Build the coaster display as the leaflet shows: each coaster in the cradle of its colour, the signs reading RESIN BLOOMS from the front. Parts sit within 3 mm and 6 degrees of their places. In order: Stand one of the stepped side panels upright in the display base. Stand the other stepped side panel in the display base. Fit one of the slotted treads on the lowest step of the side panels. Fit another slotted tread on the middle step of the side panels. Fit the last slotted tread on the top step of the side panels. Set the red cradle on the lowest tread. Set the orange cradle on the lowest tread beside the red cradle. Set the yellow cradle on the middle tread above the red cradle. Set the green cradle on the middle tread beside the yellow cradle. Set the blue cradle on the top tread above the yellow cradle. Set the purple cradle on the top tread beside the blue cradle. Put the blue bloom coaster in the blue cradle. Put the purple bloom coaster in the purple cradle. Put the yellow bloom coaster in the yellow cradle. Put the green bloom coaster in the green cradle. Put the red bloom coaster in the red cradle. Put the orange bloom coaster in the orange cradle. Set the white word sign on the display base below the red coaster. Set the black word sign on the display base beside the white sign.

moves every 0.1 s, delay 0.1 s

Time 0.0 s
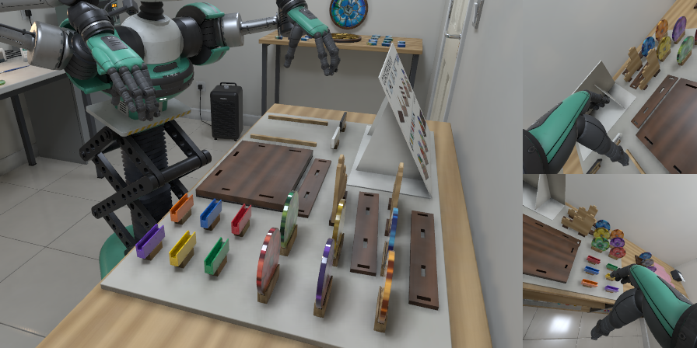C528 R440567447501600500578499438096t515488623i521606624m504606625r487607622l472604602e338531481 L531561507500600500421500561096t515512623i521394624m504394625r487393622l472396602e529547599

hold
L504501508
L510503521
L518505535499502501500
L523508544498506503500
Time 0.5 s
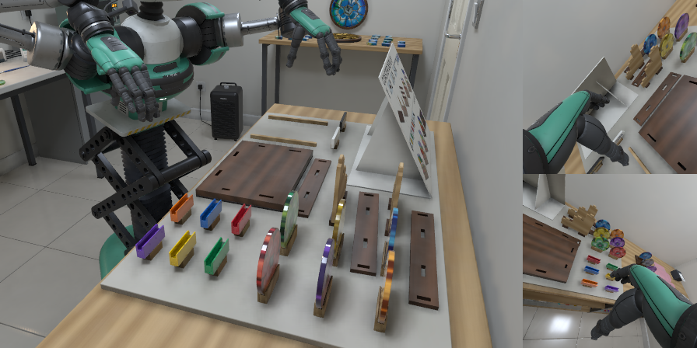C528 R440567447501600500578499438096t515488623i521606624m504606625r487607622l472604602e339531481 L534562512500600499421500561096t515512623i521394624m504394625r487393622l472396602e530548603

L525510548497509506500
R500499501 L525510549496512507500e493516560
L526510549495513508500e488514559
L526510549494513508500e484512554
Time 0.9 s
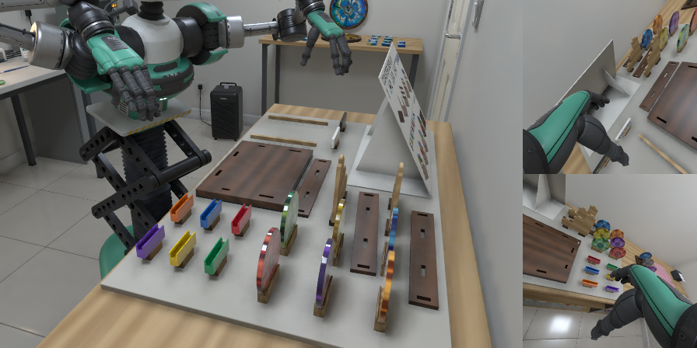C528 R440567447501600500578499438096t515488623i521606624m504606625r487607622l472604602e338531481 L544566531492600495430498572096t515512623i521394624m504394625r487393622l472396602e530555625

L526512549495513508500e482511547
L526510548495514507500
L526511548495514508500
L526511548495514508500
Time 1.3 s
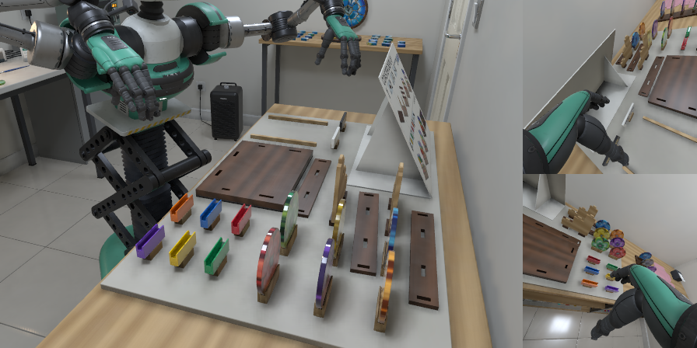C528 R440566447501600500578499438096t515488623i521606624m504606625r487607622l472604602e338530481 L555570551480597490446497584096t515512623i521394624m504394625r487393622l472396602e523559645

L526511548495513507500
L526511548495513507500
L526512548495512507500
L525511547496510505500
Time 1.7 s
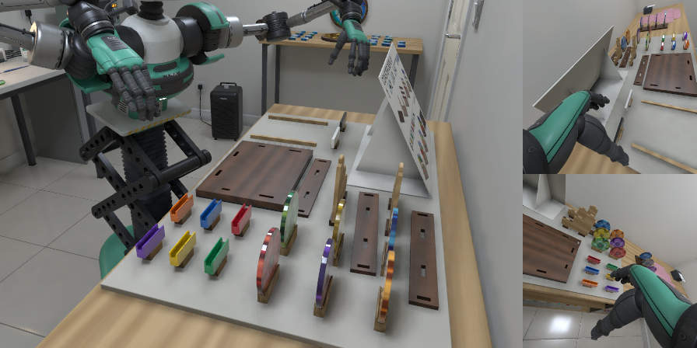C528 R440567447501600500578499438096t515488623i521606624m504606625r487607622l472604602e338530481 L565575571467594488463499593096t515512623i521394624m504394625r487393622l472396602e518560653

L522510542498507503500
L518508535
L511505523
L505502510
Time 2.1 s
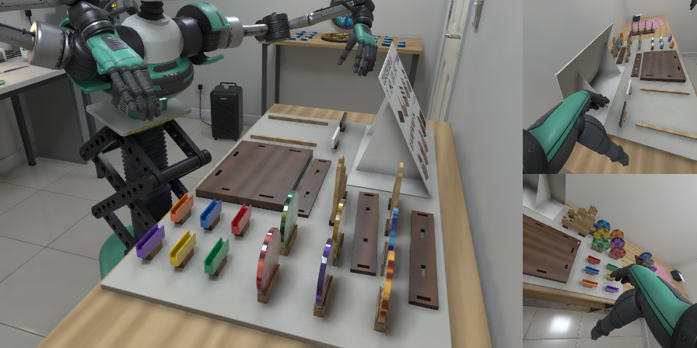C528 R440567447501600500578499438096t515488623i521606624m504606625r487607622l472604602e338530481 L574579587463592488470501596096t515512623i521394624m504394625r487393622l472396602e518561654

hold
hold
hold
hold
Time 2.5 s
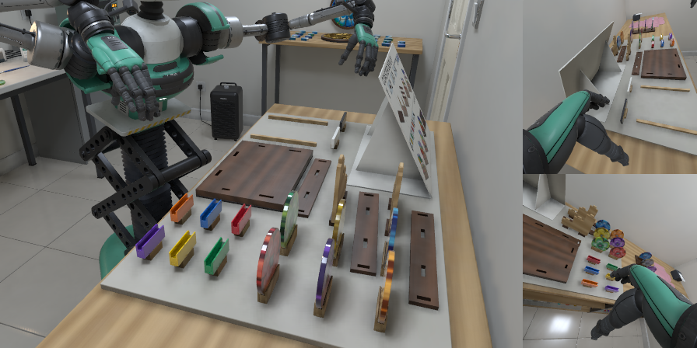C528 R440567447500600500578499438096t515488623i521606624m504606625r487607622l472604602e338530481 L575579588463592488470500596096t515512623i521394624m504394625r487393622l472396602e518561654

B501499502
B504493511
B510484527
B518473544
B525465558
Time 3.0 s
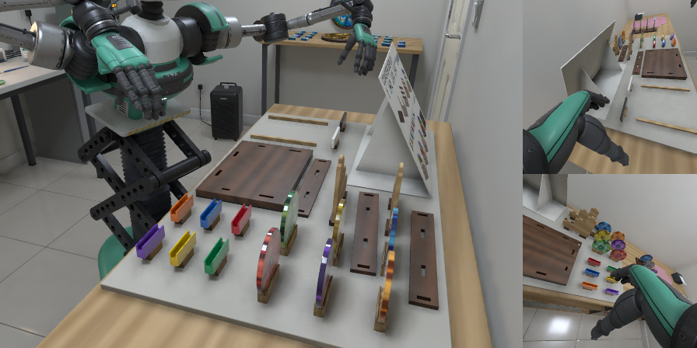C528 R444566446501600499580499441096t515488623i521606624m504606625r487607622l472604602e341530475 L574579591463592487467500595096t515512623i521394624m504394625r487393622l472396602e515561654

B528460566
B529459569
B527462565
B523468556
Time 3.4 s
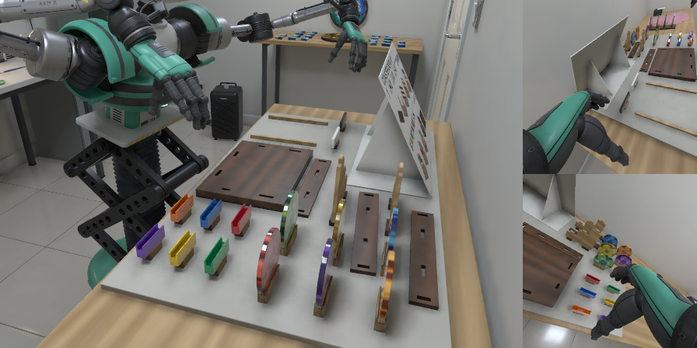C528 R467567434501600500590500456096t515488623i521606624m504606625r487607622l472604602e361530446 L569579600466592481451500587096t515512623i521394624m504394625r487393622l472396602e500561653

B517476542
B510486524
hold
hold
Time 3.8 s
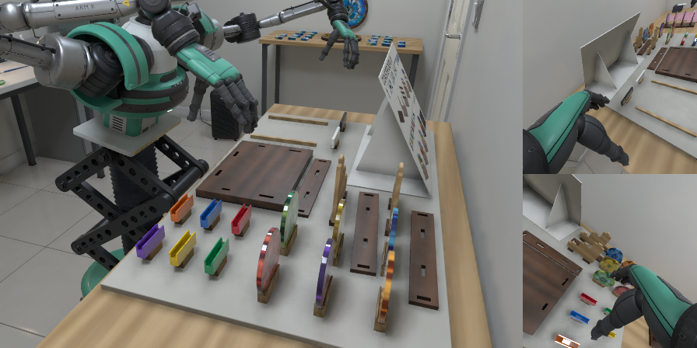C528 R485567429500600500595500468096t515488623i521606624m504606625r487607622l472604602e378530428 L565579607469592477440500580096t515512623i521394624m504394625r487393622l472396602e490561651

hold
hold
hold
hold
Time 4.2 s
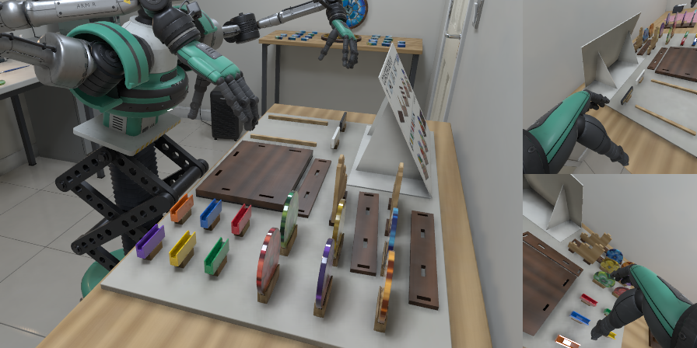C528 R485566431501600500595499468096t515488623i521606624m504606625r487607622l472604602e378530428 L565579608469592477440500580096t515512623i521394624m504394625r487393622l472396602e490561651

hold
hold
hold
Rr500499500
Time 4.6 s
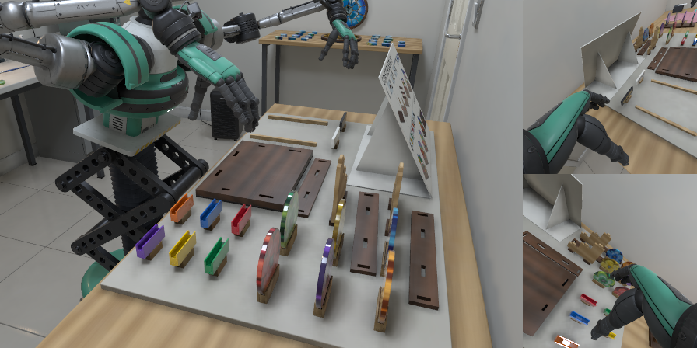C528 R485567430501600500595499468096t515488623i521606624m504606625r487607622l472604602e378530428 L565579607469592477440500580096t515512623i521394624m504394625r487393622l472396602e490561651

Ri501500500m501500500r500480501l501492504
Ri502500500m502500500r501448487l503463506
Rr502437457l507439486
Ri502500500r502457447l507445457
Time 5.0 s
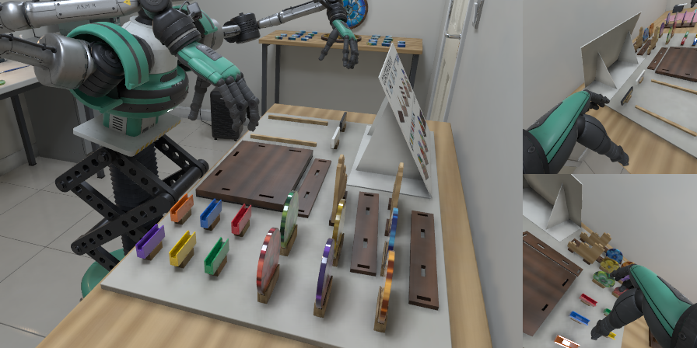C528 R485567430501600500595499468096t515488623i522605624m505606625r488569617l473581609e378530428 L565579607469592477440500580096t515512623i521394624m504394625r487393622l472396602e490561651

Rr502485460l504473453
Rr501498486l501496471
Rr500500498l500501493
Rr500500497l500500497
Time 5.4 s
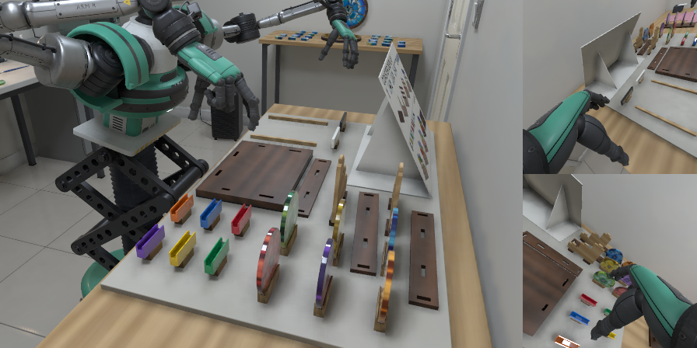C528 R485567430501600500595499468096t515488623i524605624m506606625r490540569l479539562e378530428 L565579607469592477440500580096t515512623i521394624m504394625r487393622l472396602e490561651

R500500499l500500498
R502499495501501499500r500500498e501507496
R504498490503502497500r500500499e503516491
R507499485504503496500e505525487
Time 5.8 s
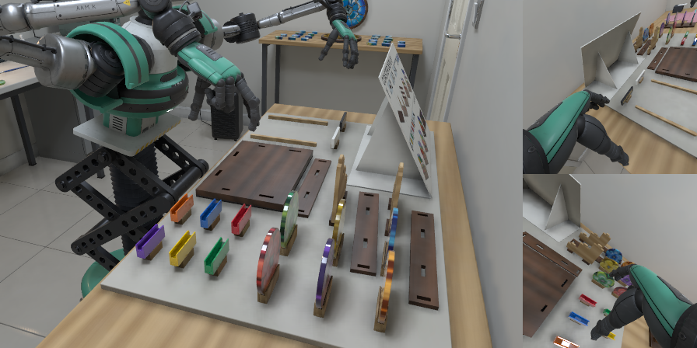C528 R485566429501600500594499467096t515488623i524605624m506606625r490540567l479539560e378531428 L565579608469592477440500580096t515512623i521394624m504394625r487393622l472396602e490561651

R509500482505503496500e510529485
R514503482505503496500e517536482
R520504484505503497500e524538481
R526506487505502498500e533538481
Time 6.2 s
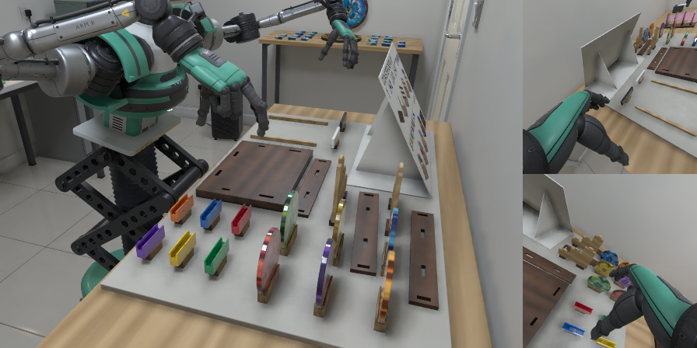C528 R490567422508599508593496462096t515488623i524605624m506606625r490540566l479539560e381543422 L565579607469592477440500580096t515512623i521394624m504394625r487393622l472396602e490561651

R531507492504500499500
R536506499503499500500e548530486
R539506507501498502500e553523491
R542501513498498502500e554514495
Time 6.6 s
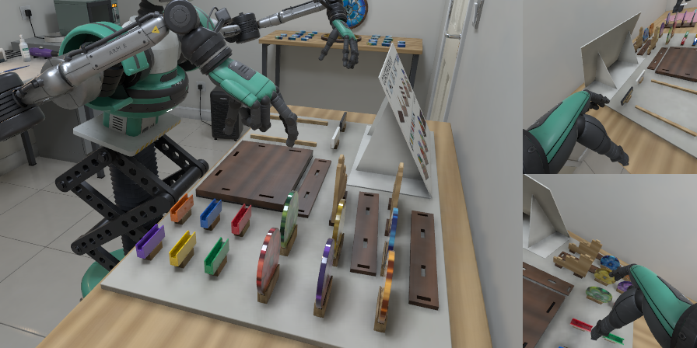C528 R503570419508599514593498462096t515488623i524605624m506606625r490540566l479539560e397558415 L565579607469592477440500580096t515512623i521394624m504394625r487393622l472396602e490561651

R541498518495498503500e553506499
R537495520493497503500e551500503
R533492521493497503500e545495506
R526492519493498502500e536493507
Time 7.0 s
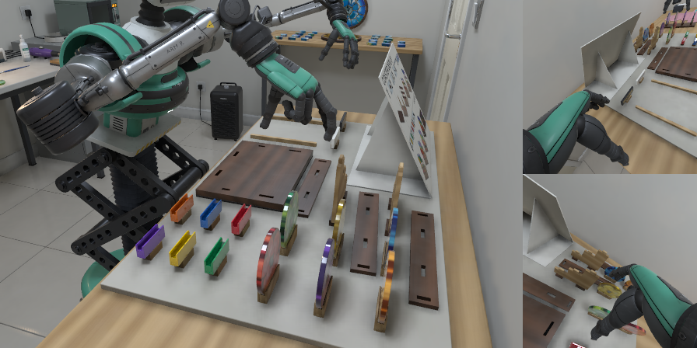C528 R520569426503600508594500466096t515488623i524605624m506606625r490540566l479539560e419561413 L565579607469592477440500580096t515512623i521394624m504394625r487393622l472396602e490562651

R519492516494499502500e528492507
R513494511495499501500
R507496506
R502499502499500500500
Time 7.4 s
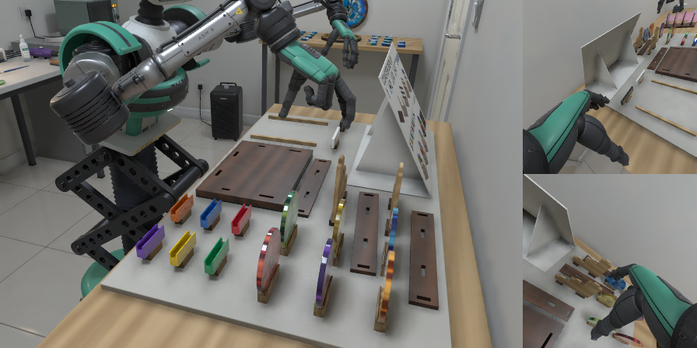C528 R527566432500600500595500468096t515488623i524605624m506606625r490540566l479539560e432558416 L565579608469592477440500580096t515512623i521394624m504394625r487393622l472396602e489561651

R500499500
hold
hold
R502500500t500504501i500493501m500496500
R505502500t500509501i500488501m500491500
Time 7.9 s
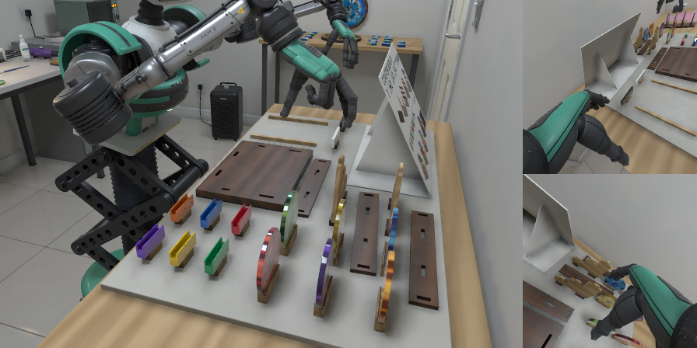C528 R527566432500600500595500468096t515488623i524605624m506606625r490540566l479539560e433558416 L565579608469592477440500580096t515512623i521394624m504394625r487393622l472396602e490561651

R507504501t500511501i500486501m500488500
R508506501t500513500i500488500m500488500
R509507500t500512500i500489500m500488500
R509508500t500513500i500489500m500488500
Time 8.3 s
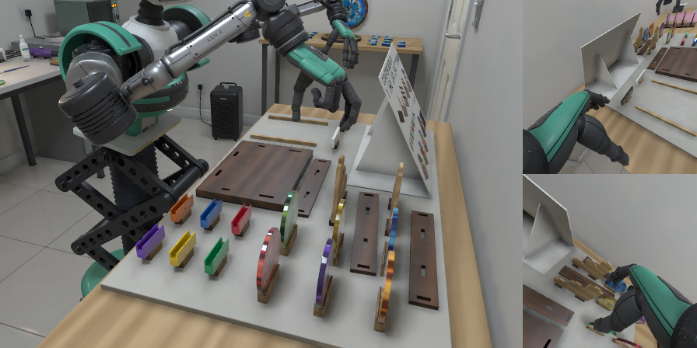C528 R531568432500600500595500468074t515502624i524588626m506593625r490540566l479539560e435559417 L565579608469592477440500580096t515512623i521394624m504394625r487393622l472396602e490561651

R510509501t500514500i500489500m500488500
R511509501t500512500i500488500m501488500
R511510501t500510500i500488500m501488500
R511511500t500509500i500494500m500489500
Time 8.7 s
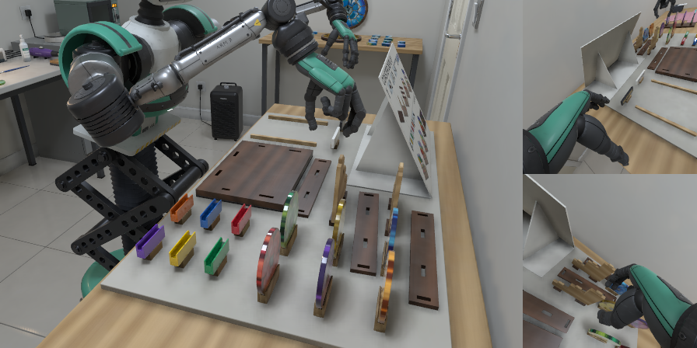C528 R535572432500600500595501468044t515517624i524574626m506578625r490540566l479539560e438560418 L565579607469592477440500580096t515512623i521394624m504394625r487393622l472396602e490561651

R510511500t500504500i500496500m500495500
R509510500t500503500m500496500
R508510501t500499500i500498500m500499500
R507509501t500506499i499496499m500496499r500500499l500500499
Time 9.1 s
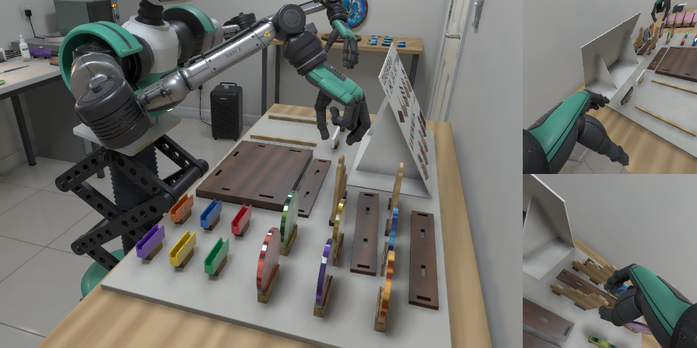C528 R539576432500600500595501468031t515523624i524569626m507569625r490540566l479539560e440561419 L565579607469592477440500580096t515512623i521394624m504394625r487393622l472396602e490561651

R505509501t500502500i500500499m500499500l501500500
R504508500t500504499i500499499m500498499
R503507500t500499500i500502500m500501500
R502506500
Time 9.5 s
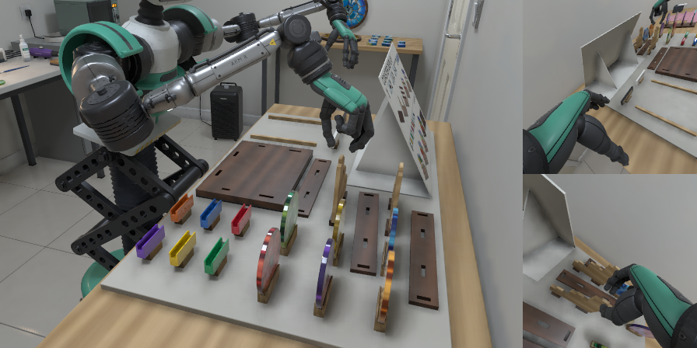C528 R541580432500600500595501467025t515526624i524567625m506567625r490540566l479539559e442563420 L565579608469592477440500580096t515512623i521394624m504394625r487393622l472396602e490561651

R500507501
R499507500
R499505500
hold
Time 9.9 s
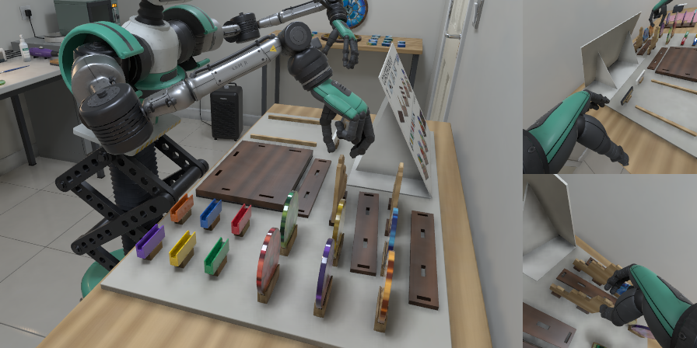C528 R542583432500600500595500468028t515525624i523568625m506568625r490540566l479539559e441564420 L565579608469592477440500580096t515512623i521394624m504394625r487393622l472396602e490561651

R500501500
hold
hold
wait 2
R500509501t500502500i500499500m500498500e496500498
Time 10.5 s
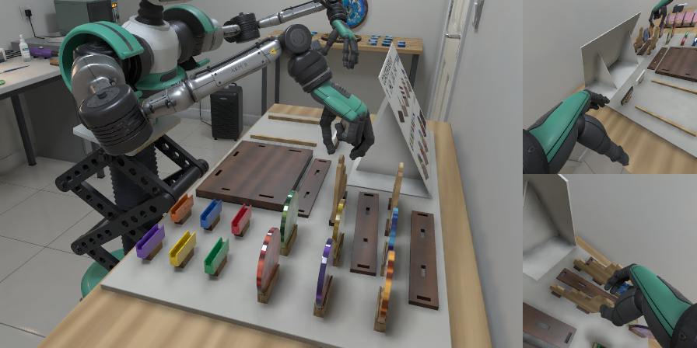C528 R542584432500600500595500467028t515525624i523568625m506568625r490540566l479539559e441564420 L565579608469592477440500580096t515512623i521394624m504394625r487393622l472396602e490561651

R500518501t500504500i500497500m500496500
R500521500
R500517500500500499500t500503500i500497500m500496500
R499510500t500503500i500497500m500496500
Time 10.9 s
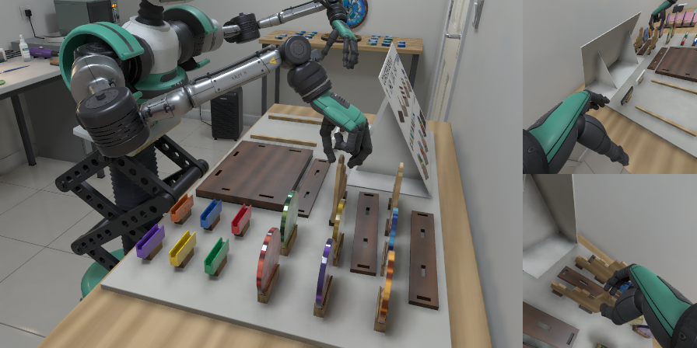C528 R542589432500600500595500467022t515528624i523566625m506565625r490540566l479539559e440565419 L565579608469592477440500580096t515512623i521394624m504394625r487393622l472396602e490561651

Ri500497500m500496500
Rt500503500i500497500m500496500
Rt500503500i500497500m500496500
Ri500497500m500496500
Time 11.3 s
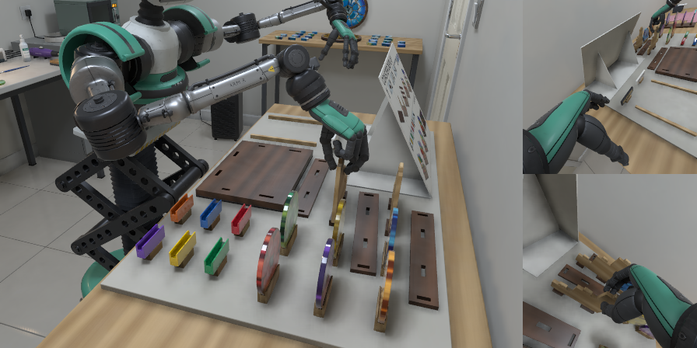C528 R542592432501600500595499467016t515531624i523563625m506561625r490540566l479539559e439566419 L565579608469592477440500580096t515512623i521394624m504394625r487393622l472396602e490561651

Rt499503500i500496500m500496500
Rt499503500m500496500
Rt500503500i500496500m500495500
R500497500t500499500i500496500m499500500
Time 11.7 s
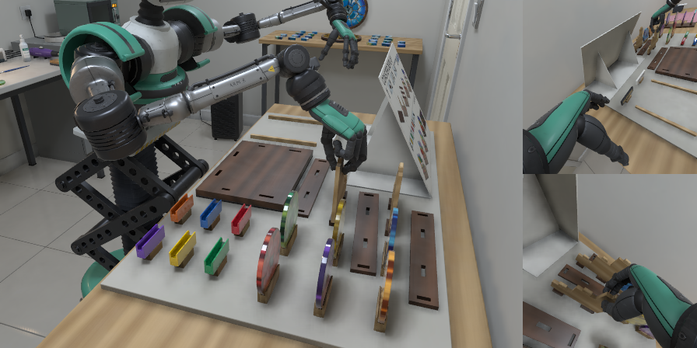C528 R542592432501600500595499467008t515534624i523559625m506556625r490540566l479539559e439566419 L565579608469592477440500580096t515512623i521394624m504394625r487393622l472396602e490561651

R500494500i500496500m500501500
R500490500i500496500
R500487502i500495500
R497483511t501506499i500499499m500497499
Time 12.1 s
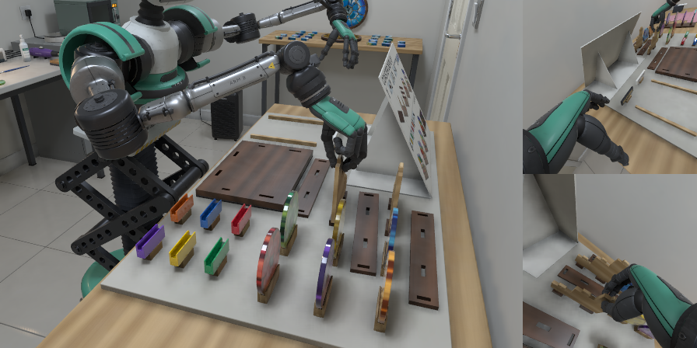C528 R542590432501600500595500467007t515533624i524554625m506556626r490540566l479539559e439566419 L565579607469592477440500580096t515512623i521394624m504394625r487393622l472396602e490561651

R495480521t501514496i499496498m499494497r500501498l500500498
R493482530500496500500t502521493i498493496m499491495r500500497
R492488533500490501500i498491496l500500497
R492494531500485501500i497490496m500492497r500500497l501500497
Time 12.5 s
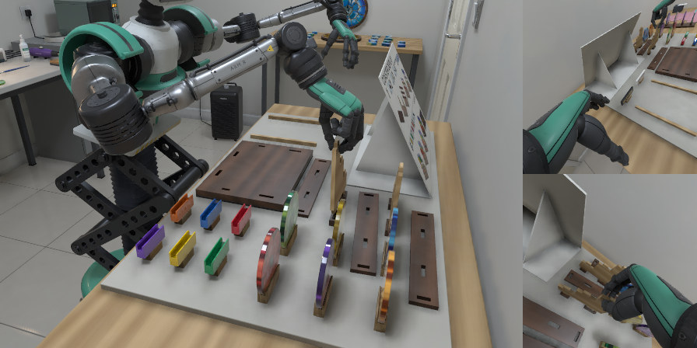C528 R540583440501600500595499469003t515536624i524554625m506554624r490540564l479539558e441564419 L565579608469592477440500580096t515512623i521394624m504394625r487393622l472396602e490561651

R493496527501482500500r500500497
R494498525501481500500t501519493m500494498r500500497l501501498
R494498524501480501500r500500497l500500498e500499500
R494499525501480501500
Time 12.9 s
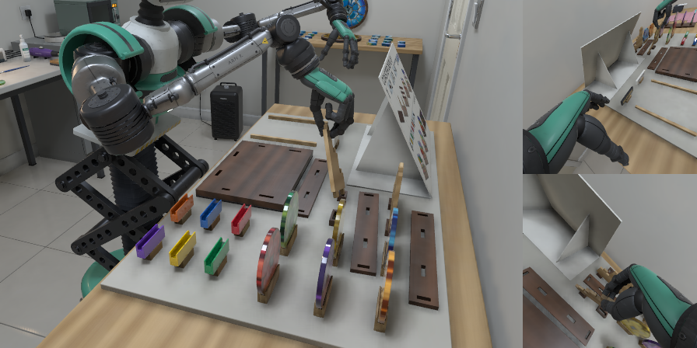C528 R538581451501600500600499492004t516535624i522554625m507553624r490540561l479539555e442564420 L565579607469592477440500580096t515512623i521394624m504394625r487393622l472396602e490561651

R493499525501480501500t499520493i499490496r500501497l500500498
R493500525501481501500
R493500524501481501500
R494500524501481501500t500520492i499492497r499501499l500501499
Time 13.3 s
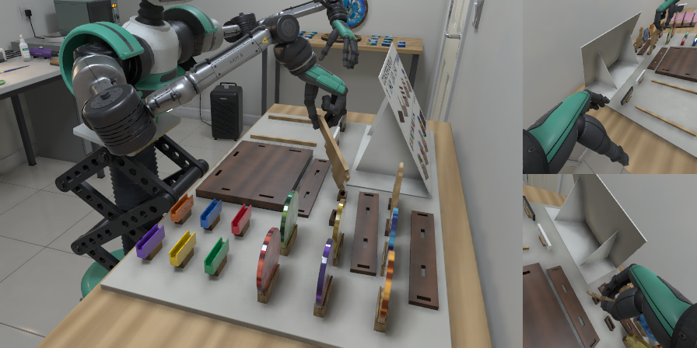C528 R536581462500600500598500520004t516534624i523553625m507554625r491540558l479540553e443565420 L565579608469592477440500580096t515512623i521394624m504394625r487393622l472396602e490561651

R494499524501481501500
R494500524501481500500
R494500524501480500500m499491496r500501499l500501499
R494500525501480501500
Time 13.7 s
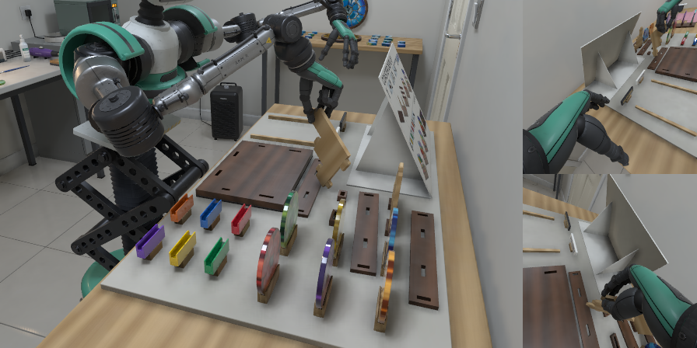C528 R533581472499600501589500546002t515536624i524553625m507554625r490541557l479541552e446566422 L565579608469592477440500580096t515512623i521394624m504394625r487393622l472396602e490561651

R494500524501481501500t500511496i499498499m499494497r500501499l500501499
R494500524501481501500r500502499e511500507
R494500524501481500500
R494500525501481500500r500501500
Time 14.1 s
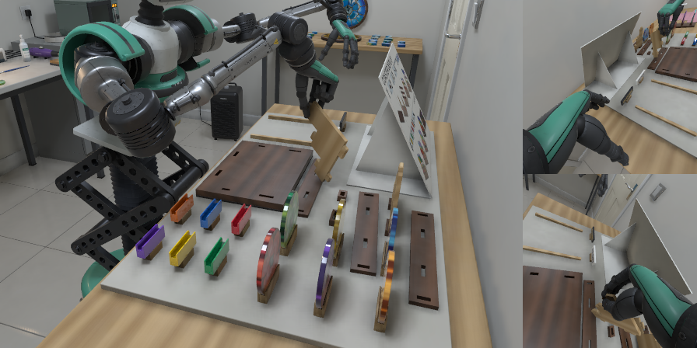C528 R531581482498600502573500569001t515537623i524552624m507554625r490542556l478542551e450567425 L565579607469592477440500580096t515512623i521394624m504394625r487393622l472396602e490561651

R494502525501481500500
R494501524500481500500
R494501524500481500500t500510497i499495498
R493501528500483501500
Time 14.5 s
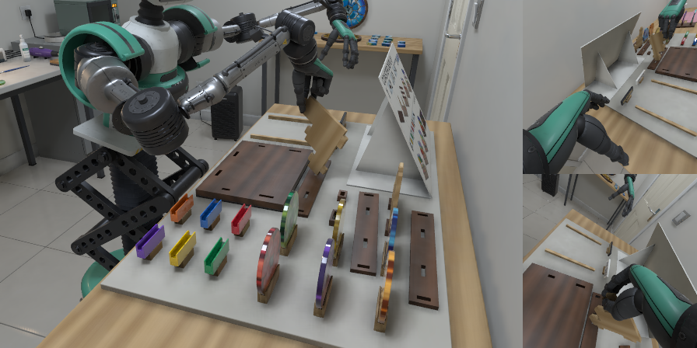C528 R529581491498600502554500584001t515537623i524553625m507554625r490543556l478542551e456568429 L565579608469592477440500580096t515512623i521394624m504394625r487393622l472396602e490561651

R493502531500486501500
R492503532501492500500
R492506529501497500500
R494507518
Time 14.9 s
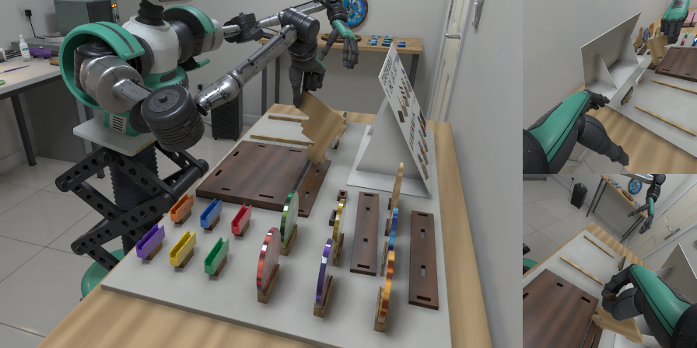C528 R527582504497600501534500594001t515537624i524553625m507554625r490543556l478542551e462569434 L565579608469592477440500580096t515512623i521394624m504394625r487393622l472396602e490561651

R498507507
R500505501
R500504500t501512496i498494497
Rt501514495i498493497m499494497
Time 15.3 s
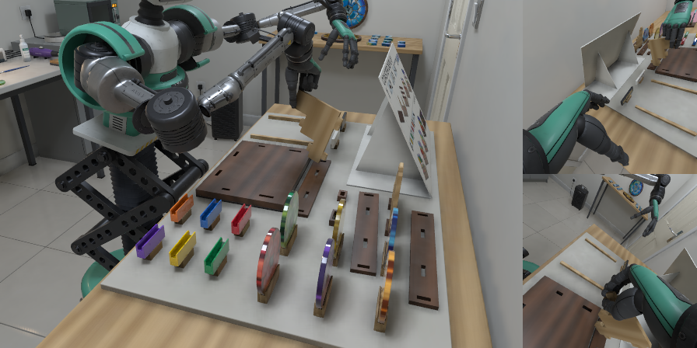C528 R525585509497600501533500594001t515537624i524553625m507553624r490543556l478542551e463571436 L565579608469592477440500580096t515512623i521394624m504394625r487393622l472396602e490561651

Rt501516494i498492497m499493497
R501503498m499492497
Ri497491497
hold
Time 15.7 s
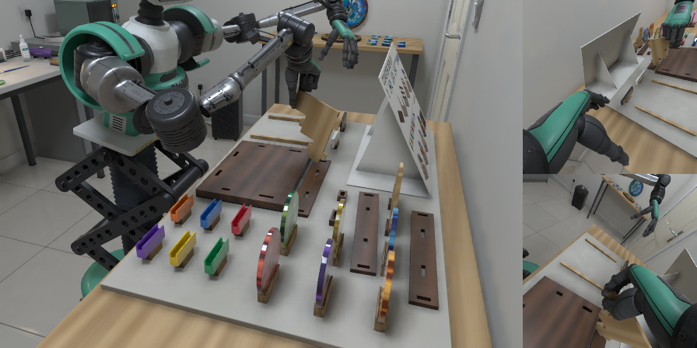C528 R525585509497600501533500594000t516538623i524553625m506553624r490543556l478542551e463571436 L565579608469592477440500580096t515512623i521394624m504394625r487393622l472396602e490561651

hold
R500501499
Lr500502500
Li501500500m501500500r500520501l501508504
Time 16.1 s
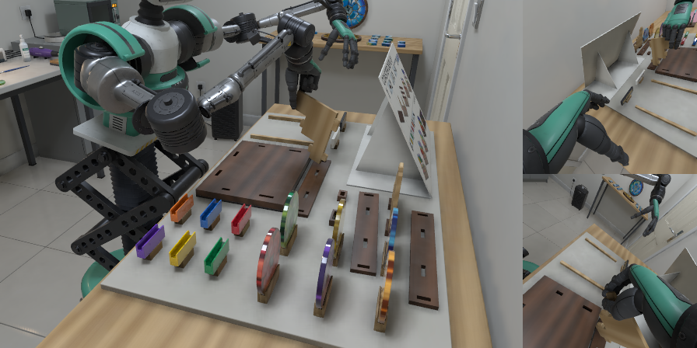C528 R525585509497600501533500594000t516537623i523553625m506552624r490543556l478542551e463571436 L565579608469592477440500580096t515512623i521394624m504394625r487393622l472396602e490561651

Li502500500r501552487l503537506
Li502500500m502500500r502563457l507561486
Rt499516494i499491496m500494497 Lr502543447l506555457
Lr502515460l505527453
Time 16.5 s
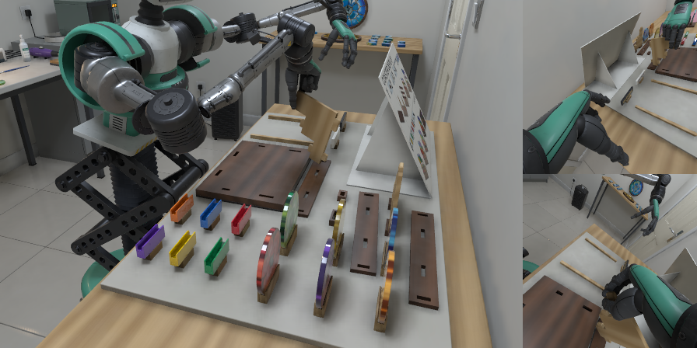C528 R525585509497600501533500594000t516537623i523553625m506552624r490543556l478542551e463571436 L565579608469592477440500580096t515512623i523395624m505394625r488445608l474434608e490561651

Li501500500r501501486
Lr500500498l500499491
L500500497t500498501i500506501m500503500r500500497l500500497
L500498485t500492501i500511501m500508500
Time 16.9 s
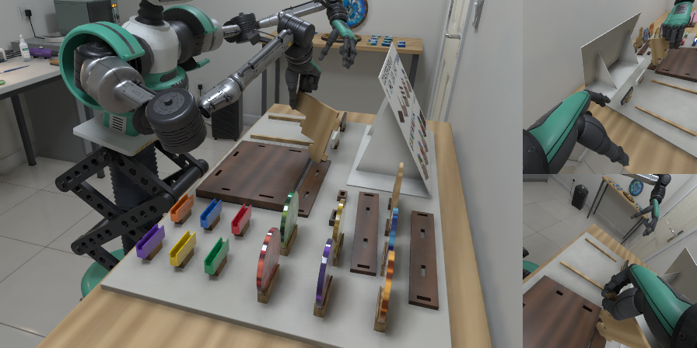C528 R525585509497600501533500594000t515537623i524552625m506553624r490543556l478542551e463571436 L565579608469592477440500580096t515512623i524395624m506394625r490460570l479461561e490561651

L500496470500501500500t500489501i500514501m500512500
L500495457500505498500t500488501i500512500m500512500
L499495450499510497500t500488500i500511500m500512500
L499495448499515496500t500488500i500511500m500512500
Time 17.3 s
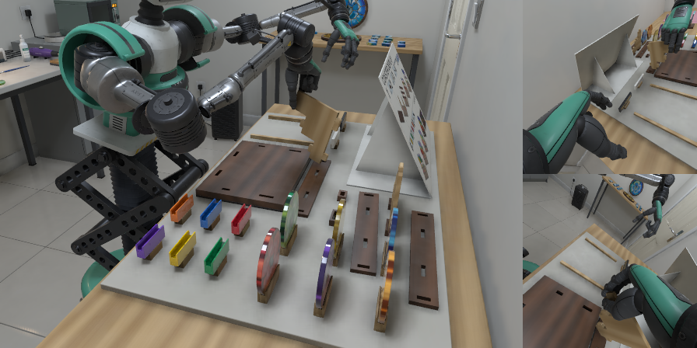C528 R525585509497600501533500594000t515537623i524552625m506553624r490543556l478542551e463571436 L565578597469592478443501582079t515501624i524409626m506405625r490460566l478461560e492562649

L499496449499517495500t500488500i500512500m500512500
L500496449499518494500t500488500i500511500m500512500
L499496449499518494500t500489500i500505500m500512500e524501473
Re499497498 L499495449498518494500t500491500i500505500m500505500e524499470
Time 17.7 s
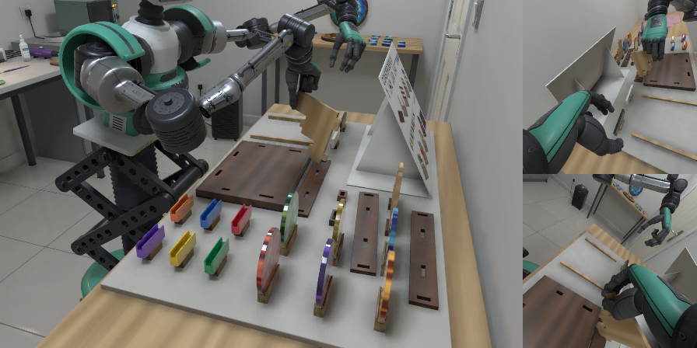C528 R525585509497600501533500594000t515537623i524552625m506553624r490543556l478542551e463571436 L564576576471594483463505593051t515487625i524423626m506420625r490460566l478461560e502564640

L499496449498518494500t500498500m500505500e524499467
L499496449499518494500t500497500e522499464
L498497450499518494500t500497499i500502499e521497462
L497496450499518494500t500489498i500506499m500506499r500500497l501499498
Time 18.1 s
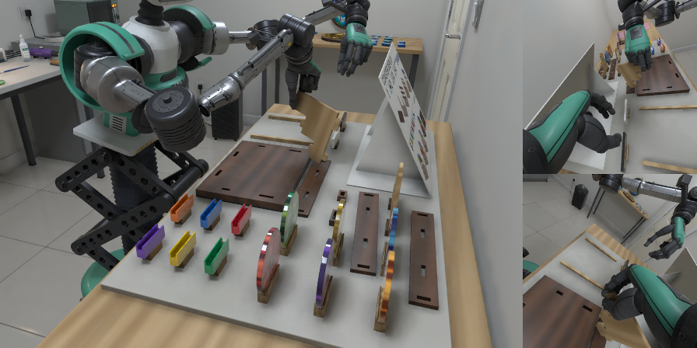C528 R525585509497600501533500594000t515537623i524552625m506553624r490543556l478542551e463570435 L564575558475596488485508599038t515480625i524428626m506427625r490460566l478461560e512564626

L496497449499518494500t500499500i500501500m500501500r500500499l501500500
L495497449499518494500i500499501m500499500
L494497450499518495500r500500501l500500501
L492497451498518495500i500498500
